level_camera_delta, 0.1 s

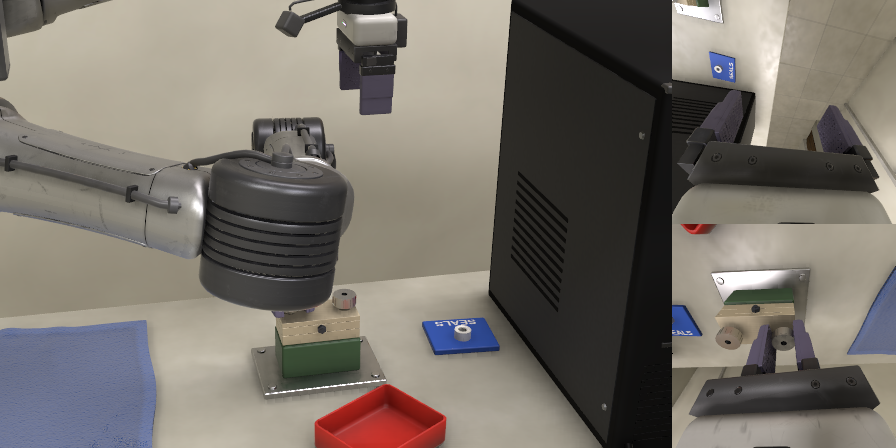R -47 553 1014, 0 100 0, -93 0 -36, 25. L 39 385 1243, 0 100 0, -22 0 97, 94. Camera 650, 0 42 91, 100 -1 0

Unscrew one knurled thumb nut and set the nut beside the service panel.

R501499499500444500494 L501500500
